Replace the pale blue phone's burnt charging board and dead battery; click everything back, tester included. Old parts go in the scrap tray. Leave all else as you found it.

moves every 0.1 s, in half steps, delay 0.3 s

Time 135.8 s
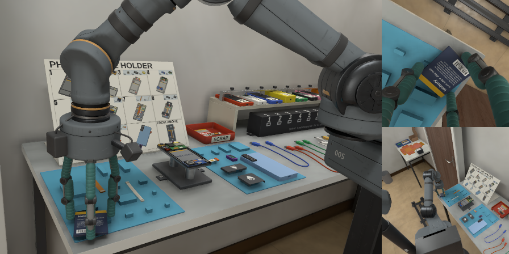C518 R465592385501600501528500404071e510481383

R500500500500500500490
hold
hold
hold
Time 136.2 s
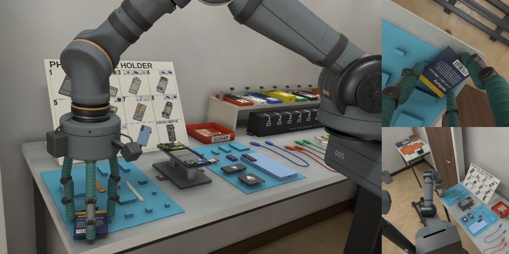C518 R465592385501600501528500404070e510481383

hold
R503492502
R507486508
R518482526500496500500
R531480549500494500500e523476523
R545478570500492500500
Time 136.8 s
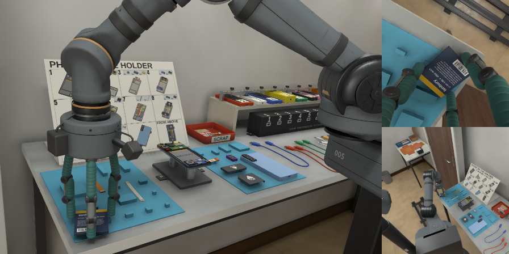C518 R466591385501600501528500404070e511480384

R552476580501488498500
R554478584501488498500
R554478584500488497500
R555478586500488497500
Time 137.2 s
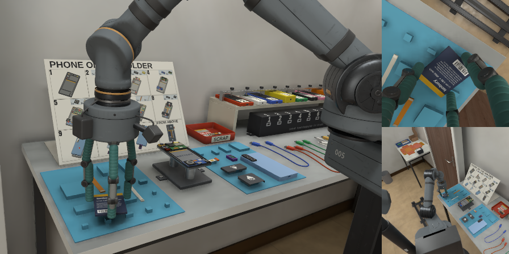C518 R474586399500600501535501406070e517472391

R555478586501488498500
R555478586500490500500
R555478583500490500500
R550480576501490498500
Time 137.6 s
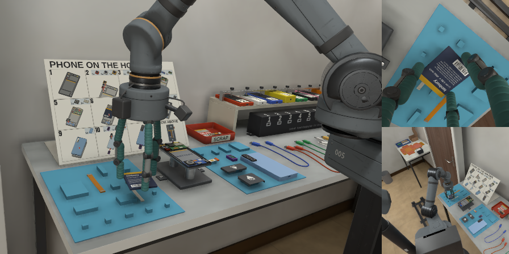C518 R486581418500600500543500410070e525465402

R543484566501490498500
R534492554501492498500
R529496548501494498500
R534498554501494498500
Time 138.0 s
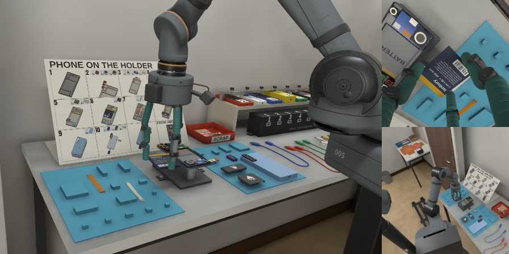C518 R498576436500600500551500414070e532461412

R539500561500492500500
R534500551500492500500
R523500533500496500500
R509500515
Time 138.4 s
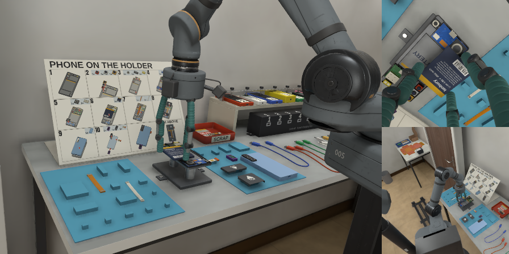C518 R504576447500600500555500417070e535460420

hold
hold
hold
R501508498499500494500
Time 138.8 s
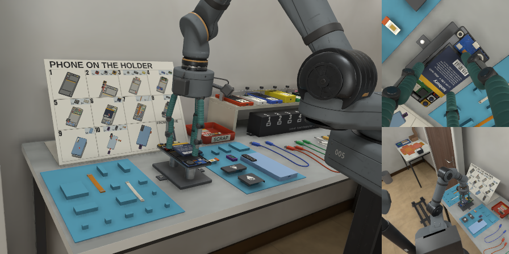C518 R507576451500600500557500418070e536460423

R502514497497500490500
R502516497499500492500
R501514498
R498508496
